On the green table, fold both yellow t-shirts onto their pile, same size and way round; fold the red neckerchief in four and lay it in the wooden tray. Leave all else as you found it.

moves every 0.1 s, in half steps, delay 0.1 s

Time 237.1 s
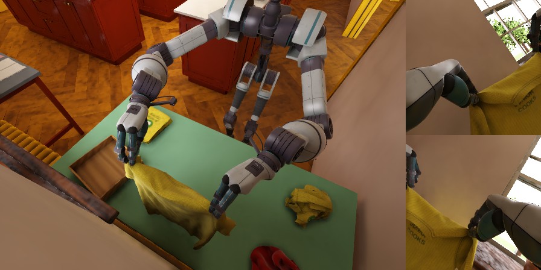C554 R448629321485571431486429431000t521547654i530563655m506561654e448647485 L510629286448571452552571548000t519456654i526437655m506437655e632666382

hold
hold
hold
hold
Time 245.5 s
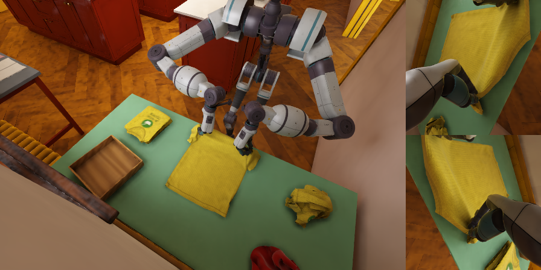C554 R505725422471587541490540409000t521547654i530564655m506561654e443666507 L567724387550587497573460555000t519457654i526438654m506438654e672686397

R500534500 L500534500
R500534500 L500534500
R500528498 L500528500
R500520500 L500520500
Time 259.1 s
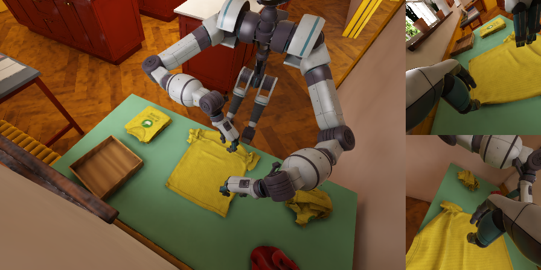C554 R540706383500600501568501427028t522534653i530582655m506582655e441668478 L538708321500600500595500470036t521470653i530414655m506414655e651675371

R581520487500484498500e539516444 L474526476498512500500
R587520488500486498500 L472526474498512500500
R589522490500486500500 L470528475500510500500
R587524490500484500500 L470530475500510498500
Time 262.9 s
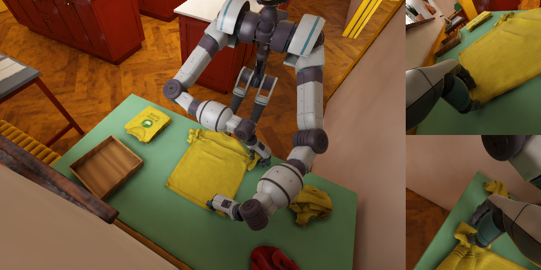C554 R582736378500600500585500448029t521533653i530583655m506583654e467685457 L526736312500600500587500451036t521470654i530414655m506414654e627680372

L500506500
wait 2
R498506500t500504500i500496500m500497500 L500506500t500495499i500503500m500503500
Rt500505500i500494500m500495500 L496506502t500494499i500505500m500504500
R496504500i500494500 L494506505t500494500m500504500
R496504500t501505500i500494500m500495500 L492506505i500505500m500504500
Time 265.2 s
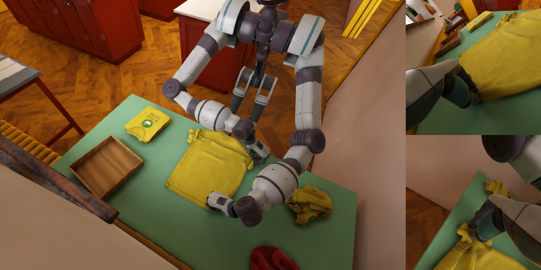C554 R580736379500600499585500448000t521545654i531563655m506562653e465685458 L521736315500600500587500451000t521456654i530435655m506437655e625681372

hold
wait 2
R498496500 L500502498
R498486500 L498498498
R496470500 L496492498
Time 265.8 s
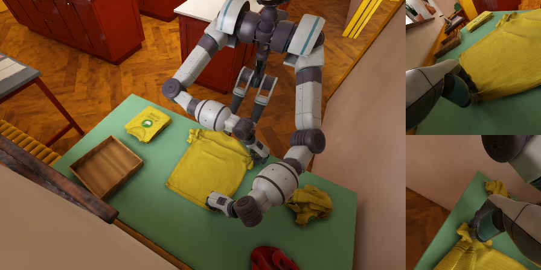C554 R580735379500600500585500448000t521545654i531563655m506562653e465684458 L521736315500600500587500451000t521455654i530435655m506437654e624681372

R494458503 L496484498500500498500
R491452507 L496480498
R491454509 L494482501
R489458509502500500500 L494488501
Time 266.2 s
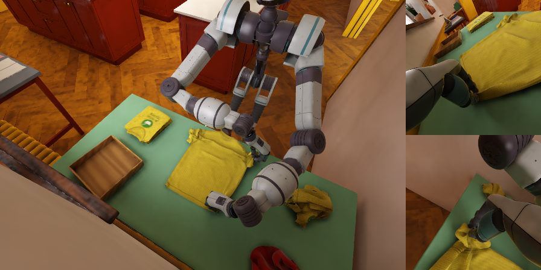C554 R578727380500600499585500448000t521545654i531563655m506562653e463681458 L520733315501600500587500451000t521454654i530435655m506437654e624679372

R487456509 L494488501
R479458512 L496490500
R477458516 L494490501
R474462518 L494492503
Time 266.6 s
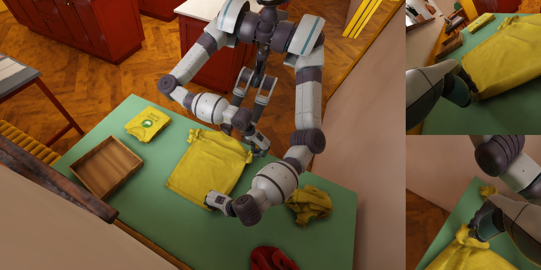C554 R575718382500600500585500448000t521545654i531563655m506562653e459677459 L519731315501600500587500451000t521454654i530435655m506437654e623678371

R471464517e473474514 L492492503
R469470517e471476517 L494494503
R470474519e472480521 L494494501
R468480521e474486524 L494496501
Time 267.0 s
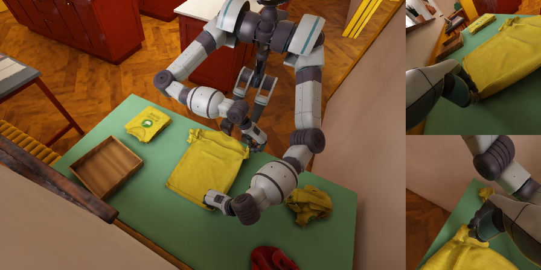C554 R569711386500600500585500448000t521545654i531563655m506562653e453672463 L518729315501600500587500451000t521454654i530435655m506437654e622678371

R464480519e472484527 L492494501
R462484521 L490494503
R460486524 L492498503
R466490519 L492496501
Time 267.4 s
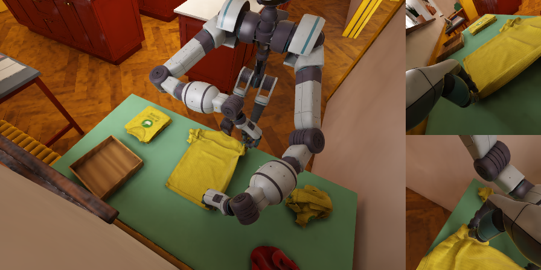C554 R562708390500600500585500448000t520545654i531563655m506562653e447670469 L516728316501600500587499451000t521454654i530435655m506437654e621677371

R475494514
R487500509 L498500500
L500500500
hold
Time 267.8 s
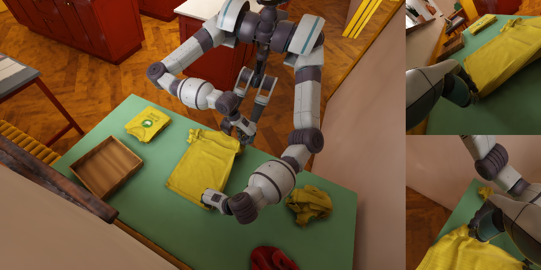C554 R557706393500600500585500448000t520545654i531563655m506562653e445669472 L516728316501600500587499451000t521454654i530435655m506437654e620677371

hold
hold
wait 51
R498500500
R492502505 L498500500
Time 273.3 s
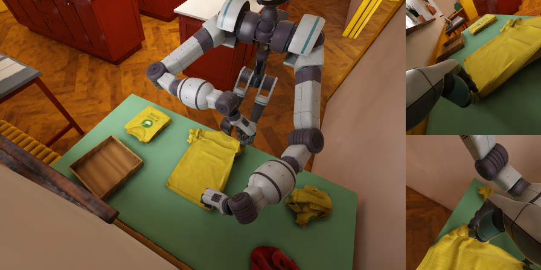C554 R557707393500600500585500448000t520545654i531563655m506562653e445669472 L515727316501600500587499451000t521454654i530435655m506437654e620677371

R483504510 L496500502
R471508517500502500500 L492502505
R464512521 L490502505
R462518523 L490502505
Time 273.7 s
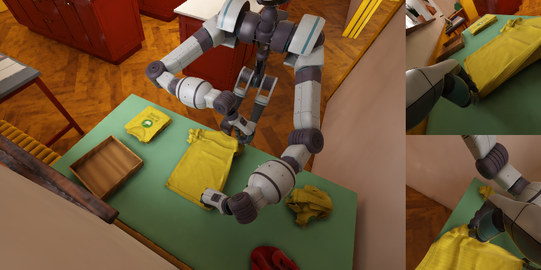C554 R554708395500600500585500447000t520545654i531563655m506562653e442669477 L515728316501600500587500451000t521454654i530435655m506437654e620677371

R462520521 L490502505
R466522519 L492502505500502502500
R468522519 L492504505
R468526519e483496538 L492504505
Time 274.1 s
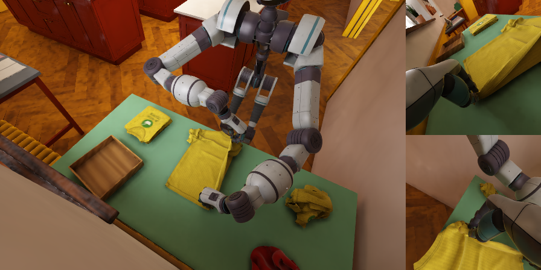C554 R546712399500600500585500447000t520545654i531563655m506562653e438670486 L513728317500600500587500450000t521454654i530435655m506437654e619678371

R468528519 L492506505
R469532517 L492506505
R472536519 L494508505
R473538514 L494508505
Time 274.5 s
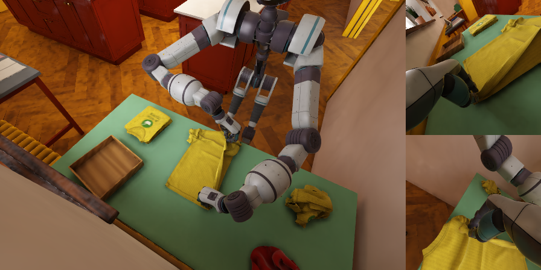C554 R540718403500600500585500447000t520545654i531563655m506562653e436670494 L511729319500600500587500450000t521454654i530435655m506437654e618678372

R477538512 L494508505
R479540512 L492510505
R483540510 L492512505
R487536507 L494510505
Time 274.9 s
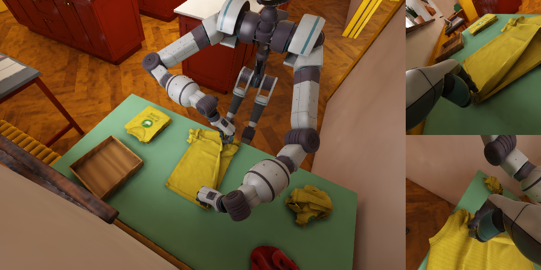C554 R535725405500600500585500447000t520545654i531563655m506562653e435673500 L510731319500600500587500450000t521454654i530435655m506437654e617679372

R490526503 L496508504
R494514501
L500502500
hold
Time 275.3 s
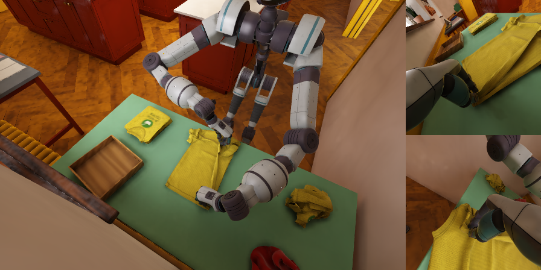C554 R534730406500600500585500447000t520545654i531563655m506562653e435674501 L509732320500600500587500450000t521454654i530435655m506437654e616679373

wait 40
R498500502500500502500t502517495i499489496 L498502500500500502500t502483495i500510496m501503499
R494502505503500506500t502507497i499499499m500507501 L496502502502500504500t501493497i500501498m500495500
R493504507505500508500t501492499i499515500m500513500 L494502505505498508500t500508499i500484501m500483501
R493504507507500509500t501484500i499522500m500518501 L494500505505498510500t500517499i499483500m500477501
